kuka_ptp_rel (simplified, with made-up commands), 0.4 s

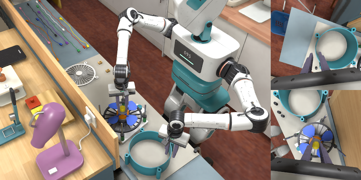R joints 121 8 -131 80 -49 66 168, 509 -64 148, 0 0 -100, 89 -45 0, 29. L joints 108 53 -111 101 -81 81 -107, 466 279 120, 0 0 -100, 47 -88 0, 26. Torso joints 342. Base. Camera 1010 739 1272, -41 -56 -72, -81 58 1

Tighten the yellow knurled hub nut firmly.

R: PTP_REL {A1 0.02, A2 0.24, A3 0.20, A4 0.44, A5 -0.73, A6 -0.21, A7 -1.70}
R: GRIP(41.3)
L: PTP_REL {A1 0.05, A2 -0.01, A3 0.01, A4 0.11, A5 -0.02, A6 0.02, A7 0.12}
